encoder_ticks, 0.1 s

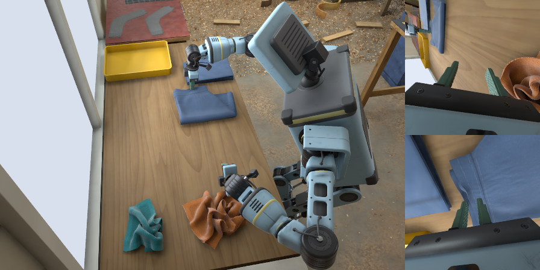R joints 113 35 -89 59 -94 82 1, 661 -313 46, 5 2 -100, -40 92 0, 21. L joints 110 95 -92 136 -68 40 -132, 379 268 121, 30 -68 -67, -26 61 -75, 60. Torso joints 379. Base. Camera 307 1010 1198, 14 -64 -75, -98 -22 0
3332,2442,1039,2720,984,2985,2059,21,3299,3132,996,3592,1278,2503,551,60,379,0,0,2048

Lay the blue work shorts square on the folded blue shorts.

3360,2484,1045,2816,967,2987,2113,26,3299,3132,996,3592,1277,2503,552,60,380,0,0,2048
